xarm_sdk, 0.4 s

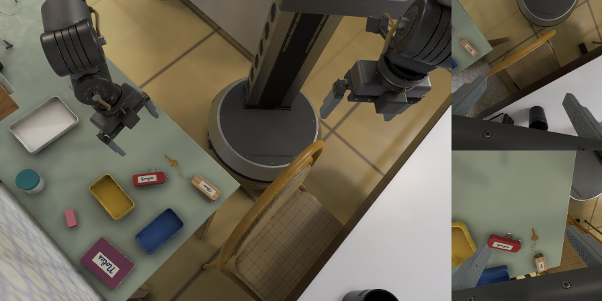R 381 -501 104, 7 31 -95, -78 61 14, 110. L 449 -85 368, 0 0 -100, 0 100 0, 110. Camera 742 -393 900, -37 12 -92, 2 99 12
right.set_servo_cartesian([380.7, -501.4, 104.2, 171.6, 16.6, -130.6])
right.set_gripper_position(850)
left.set_servo_cartesian([448.5, -85.3, 368.0, 179.9, 0.0, -180.0])
left.set_gripper_position(850)

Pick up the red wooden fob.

right.set_servo_cartesian([417.9, -473.3, 103.7, 177.6, 15.5, -109.3])
left.set_servo_cartesian([449.5, -84.8, 367.7, 180.0, 0.0, -179.9])
